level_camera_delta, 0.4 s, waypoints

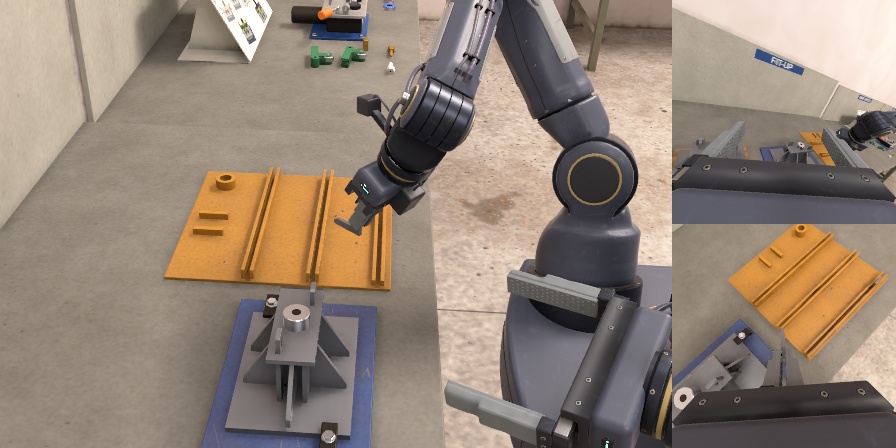R 44 588 938, -36 86 35, 70 0 72, 5. L 131 413 484, -84 7 54, 50 -26 82, 110. Base. Camera 736, 1 54 84, 100 -2 0

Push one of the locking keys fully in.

R467491352499446499495 L500500499500500500500 B500500500
